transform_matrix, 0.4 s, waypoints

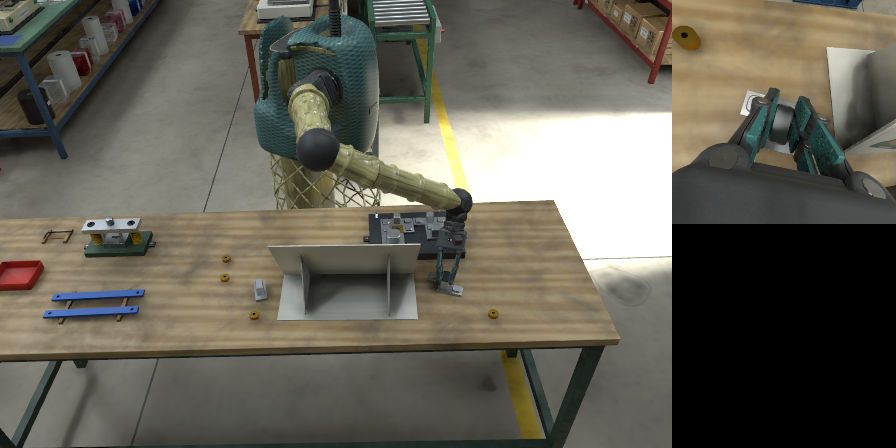R 714 -489 49, 13 -55 -82, -98 -22 0, 24. Base. Camera 1102 -1651 1276, -43 64 -64, 85 52 -5
matrix: 0.181 -0.975 0.126 0.714 -0.802 -0.220 -0.555 -0.489 0.569 0.000 -0.822 0.049; gripper: 0.024
base: 0.000 0.000 0.000

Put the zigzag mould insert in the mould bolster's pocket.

matrix: 0.308 -0.931 0.194 0.709 -0.801 -0.364 -0.476 -0.485 0.513 -0.008 -0.858 0.113; gripper: 0.000
